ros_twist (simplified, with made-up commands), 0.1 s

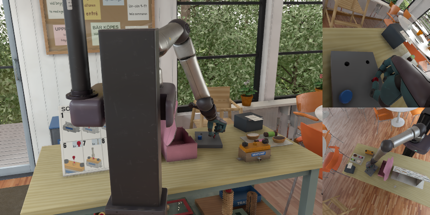R 549 -290 27, 0 1 -100, 76 -64 0, 2, tips 18 34 106, 18 58 108, 7 44 64, -10 41 57, -21 40 52. Base. Camera -823 -139 589, 96 8 -28, 8 -100 -2

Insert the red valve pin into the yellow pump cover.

twist: {linear: {x: -0.084, y: -0.073, z: 0.169}, angular: {x: 0.40, y: -0.33, z: -0.14}}
gripper: {position: 0.000}
thumb: {thumb_x: 0.000, thumb_y: 0.000, thumb_z: 0.000}
index: {index_x: 0.000, index_y: 0.000, index_z: 0.000}
middle: {middle_x: 0.000, middle_y: 0.000, middle_z: 0.000}
ring: {ring_x: 0.000, ring_y: 0.000, ring_z: 0.000}
little: {little_x: 0.000, little_y: 0.000, little_z: 0.000}
cmd_vel: {linear: {x: 0.000, y: 0.000}, angular: {z: 0.00}}
